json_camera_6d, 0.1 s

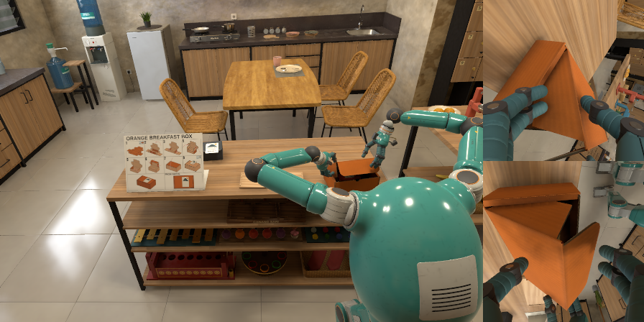R 617 -6 1517, -34 85 39, 11 45 -88, 88, tips 0 -53 146, 12 52 147, -12 52 147. L 448 28 1547, 60 25 76, 38 -93 1, 40, tips 0 30 145, 12 -28 147, -12 -28 147. Base. Camera 1813, -6 -84 -54
{"right": {"position": [0.617, -0.006, 1.517], "rotation": [0.933, 0.259, 0.249, 0.110, 0.454, -0.884], "gripper": 0.088, "thumb": [0.000, -0.053, 0.146], "index": [0.012, 0.052, 0.147], "middle": [-0.012, 0.052, 0.147]}, "left": {"position": [0.448, 0.028, 1.547], "rotation": [-0.705, -0.280, 0.651, 0.377, -0.926, 0.011], "gripper": 0.040, "thumb": [0.000, 0.030, 0.145], "index": [0.012, -0.028, 0.147], "middle": [-0.012, -0.028, 0.147]}, "base": [0.000, 0.000, 0.000]}

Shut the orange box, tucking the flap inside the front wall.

{"right": {"position": [0.592, 0.000, 1.519], "rotation": [0.933, 0.259, 0.249, 0.110, 0.454, -0.884], "gripper": 0.089, "thumb": [0.000, -0.054, 0.146], "index": [0.012, 0.053, 0.147], "middle": [-0.012, 0.053, 0.147]}, "left": {"position": [0.449, 0.029, 1.547], "rotation": [-0.705, -0.279, 0.651, 0.377, -0.926, 0.011], "gripper": 0.038, "thumb": [0.000, 0.027, 0.145], "index": [0.012, -0.028, 0.147], "middle": [-0.012, -0.027, 0.147]}, "base": [0.000, 0.000, 0.000]}
